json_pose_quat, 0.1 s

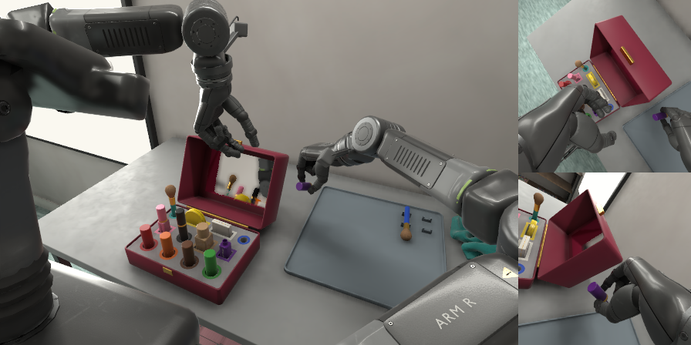R 604 -154 144, 8 19 -98, 57 79 20, 7, tips 16 30 124, 16 60 125, 7 44 66, -10 42 59, -22 40 54. L 495 -43 280, 8 -61 -79, -15 -79 59, 32, tips 15 -23 124, 24 -70 125, 7 -70 126, -10 -40 66, -21 -39 60. Base. Camera -7 -254 559, 80 29 -53, 34 -94 0
{"right": {"position": [0.604, -0.154, 0.144], "rotation": [0.010, 0.305, 0.947, 0.102], "gripper": 0.007, "thumb": [0.016, 0.030, 0.124], "index": [0.016, 0.060, 0.125], "middle": [0.007, 0.044, 0.066], "ring": [-0.010, 0.042, 0.059], "little": [-0.022, 0.040, 0.054]}, "left": {"position": [0.495, -0.043, 0.280], "rotation": [0.318, 0.944, -0.061, 0.062], "gripper": 0.032, "thumb": [0.015, -0.023, 0.124], "index": [0.024, -0.070, 0.125], "middle": [0.007, -0.070, 0.126], "ring": [-0.010, -0.040, 0.066], "little": [-0.021, -0.039, 0.060]}, "base": [0.000, 0.000, 0.000]}

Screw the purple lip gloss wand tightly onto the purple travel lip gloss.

{"right": {"position": [0.586, -0.145, 0.162], "rotation": [-0.028, 0.374, 0.920, 0.113], "gripper": 0.000, "thumb": [0.017, 0.035, 0.123], "index": [0.016, 0.056, 0.124], "little": [-0.021, 0.040, 0.053]}, "left": {"position": [0.495, -0.044, 0.280], "little": [-0.021, -0.039, 0.059]}}
